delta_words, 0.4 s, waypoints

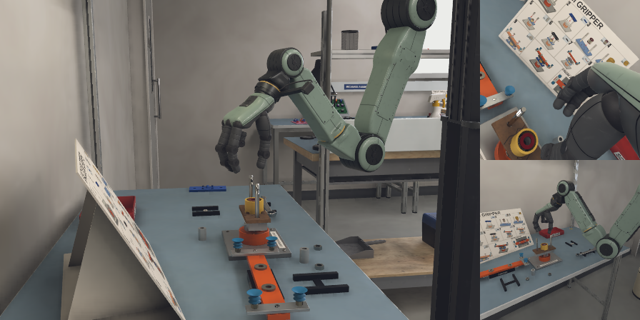R 15 190 1083, -1 100 0, -83 -1 -55, 56, tips 19 19 149, 31 94 150, 8 93 150, -14 49 79. Base. Camera 389, 0 17 99, 100 1 0

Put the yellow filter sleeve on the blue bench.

R right 16 down 61 near 6 ccw 1 tipright 1 close 5t500504500i500497500m500496500r500500500 B500500499
